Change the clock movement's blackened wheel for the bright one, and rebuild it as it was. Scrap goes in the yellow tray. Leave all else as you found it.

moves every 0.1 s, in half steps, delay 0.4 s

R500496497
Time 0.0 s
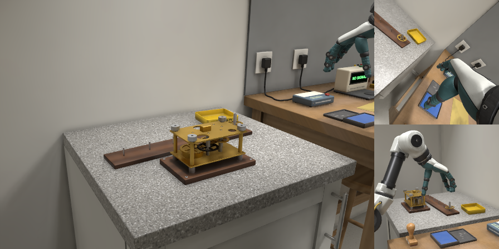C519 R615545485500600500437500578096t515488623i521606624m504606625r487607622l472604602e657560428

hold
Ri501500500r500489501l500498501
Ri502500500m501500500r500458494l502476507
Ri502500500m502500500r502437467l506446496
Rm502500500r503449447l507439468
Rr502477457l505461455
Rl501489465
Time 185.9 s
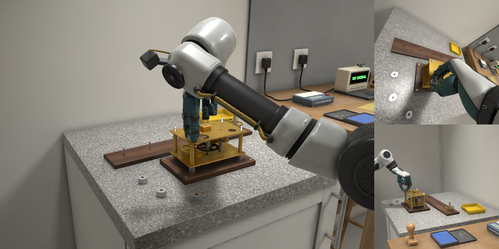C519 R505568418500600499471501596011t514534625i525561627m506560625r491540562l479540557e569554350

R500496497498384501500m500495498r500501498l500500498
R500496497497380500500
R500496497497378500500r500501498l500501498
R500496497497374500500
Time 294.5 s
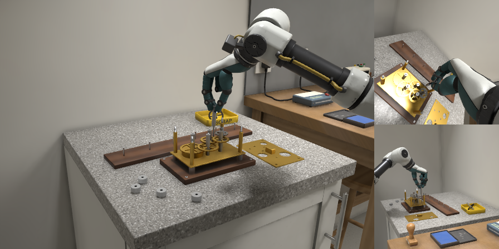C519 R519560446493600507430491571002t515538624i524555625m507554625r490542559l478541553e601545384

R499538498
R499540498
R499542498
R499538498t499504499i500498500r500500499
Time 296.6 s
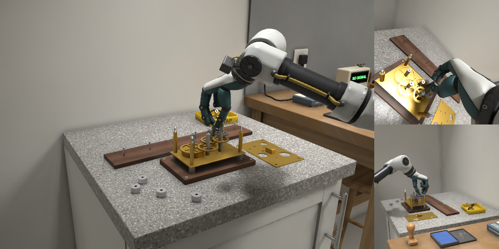C519 R518568446493600507430491571013t515531624i524560625m507559625r490542559l478541553e600547381

Rr499500502l500499503
R502498499502498499500t500495500i500506500m500506500r499500502l500500503
R520496500502480499500t500494500i500507500m500507500r500500502l500500502
R541496505499460498500r500500502l500500502
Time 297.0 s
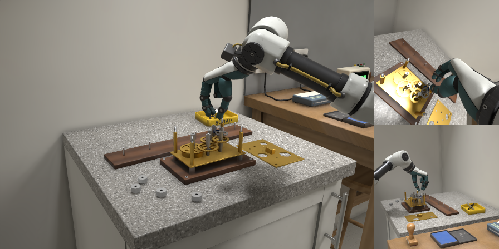C519 R519564446493600507430491571013t515532625i524560625m507560625r490542561l479540555e600546382

R560496508498442497500
R570494508496432495500t500499500r500499501
R573494508496428495500r500499501
R573494508496426495500
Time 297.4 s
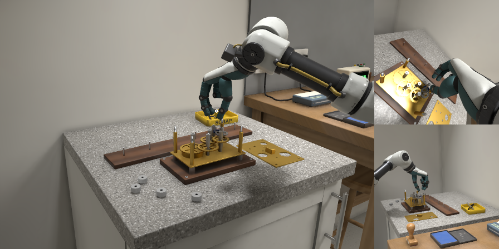C519 R520564447494600507425491566023t515528625i524566625m507566625r490542564l478539558e607543386

R570494508499428496500r500499501
R573496508499424496500
R577502510499422496500
R579510509499420496500
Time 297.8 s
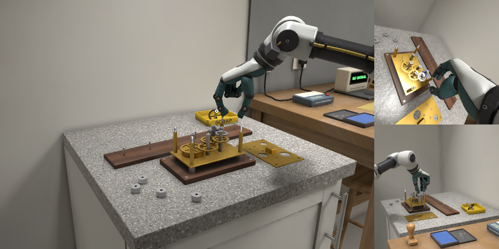C519 R533564449495600502404495528026t515527624i524567625m507567625r490541565l478539559e628521400

R568542507500430497500
R552576504500444497500
R528588497500468497500
R511574494500486497500
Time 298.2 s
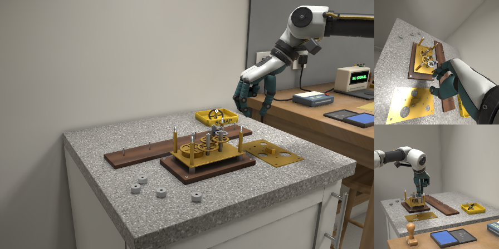C519 R548565451498600500402498479026t515527625i524567625m507567625r490540566l478539559e630509405

R502544496
hold
hold
hold
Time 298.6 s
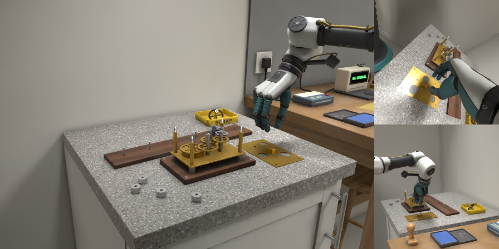C519 R556578452499600500414499450026t515527625i524567625m507567625r490540566l478539559e621520402

R502512496499504498500
R505526496499506498500t500501500i500499500m500499500
R504536495499506498500t500507498i499497499m500497499r500500499
R502532496t500503500i500497500m500497500r500501500
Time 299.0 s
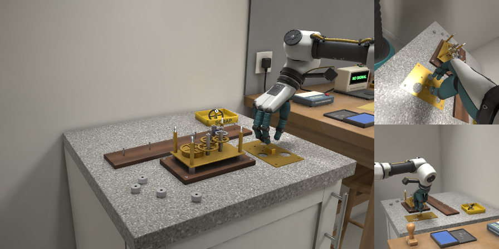C519 R556583452499600500414500449026t515527625i524567625m507567625r490540566l478539559e620522402

R499520496t501509498i500496499m499497499r500500499l501500499
Rt501515495i499493498m499493497r500500497l501500497
Rt502522492i498490497m499490496r500500497
R502496499t501512495i499494498m500494497r500500497l501500497
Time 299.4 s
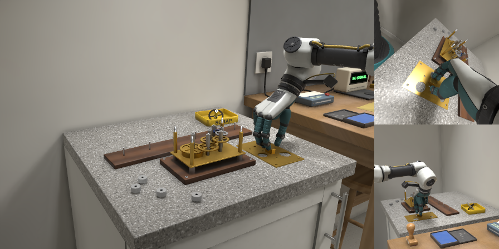C519 R557589452500600500412500452019t515531624i523565625m507565625r490540566l478539559e618525400

Rt502515494i499492497m500492497r500500497l501501498
Rl501501498
Rt502516494i499490497m500490497r500500497l500500498
Rl500500498
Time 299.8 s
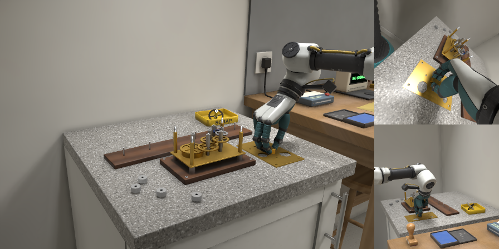C519 R557590452500600500412500452010t516538622i523562624m506562624r490540563l479540556e617526400

Rt501517493i499490497r500501497l500500498
hold
Rt501518493i498489497m499490496r500501498l500501498
R500490497
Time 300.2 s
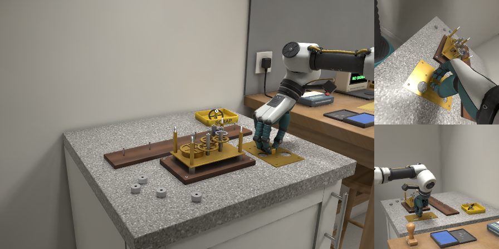C519 R557590452500600500412500452009t516538622i523562624m507562624r490540559l479540554e617525400

R500482497
R499470498t502519493r499501499l500501499
R498458497
R499442496t502520492m499489495r500502499
